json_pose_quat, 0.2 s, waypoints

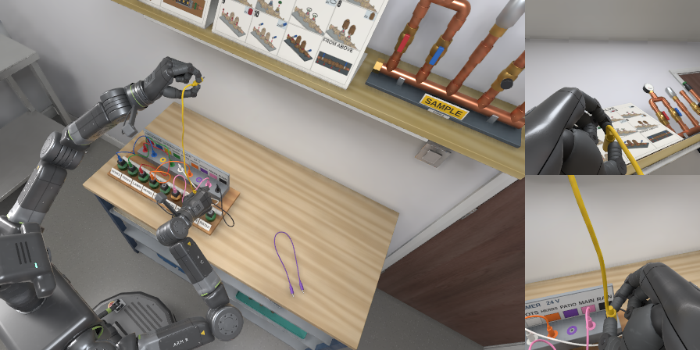R 558 -19 1082, 38 62 -68, 92 -33 22, 1, tips 18 34 107, 18 56 108, 6 43 68, -10 40 60, -21 40 54. L 626 -19 1530, 78 -60 -17, -14 10 -99, 1, tips 18 -34 106, 19 -55 108, 7 -45 62, -10 -43 56, -22 -42 51. Base. Camera 225 -480 2035, 48 29 -83, 64 -76 10
{"right": {"position": [0.558, -0.019, 1.082], "rotation": [0.140, -0.725, -0.562, -0.374], "gripper": 0.001, "thumb": [0.018, 0.034, 0.107], "index": [0.018, 0.056, 0.108], "middle": [0.006, 0.043, 0.068], "ring": [-0.010, 0.040, 0.060], "little": [-0.021, 0.040, 0.054]}, "left": {"position": [0.626, -0.019, 1.530], "rotation": [0.286, -0.340, 0.686, -0.576], "gripper": 0.001, "thumb": [0.018, -0.034, 0.106], "index": [0.019, -0.055, 0.108], "middle": [0.007, -0.045, 0.062], "ring": [-0.010, -0.043, 0.056], "little": [-0.022, -0.042, 0.051]}, "base": [0.000, 0.000, 0.000]}

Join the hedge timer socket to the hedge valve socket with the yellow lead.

{"right": {"rotation": [0.140, -0.725, -0.561, -0.374], "gripper": 0.000, "thumb": [0.019, 0.046, 0.100], "index": [0.022, 0.044, 0.101], "middle": [0.006, 0.043, 0.065], "ring": [-0.010, 0.040, 0.059], "little": [-0.021, 0.040, 0.053]}, "left": {"position": [0.625, -0.019, 1.529], "rotation": [0.286, -0.340, 0.687, -0.575], "gripper": 0.000, "thumb": [0.019, -0.040, 0.104], "index": [0.020, -0.050, 0.105], "middle": [0.007, -0.045, 0.063]}, "base": [-0.040, 0.004, 0.098]}
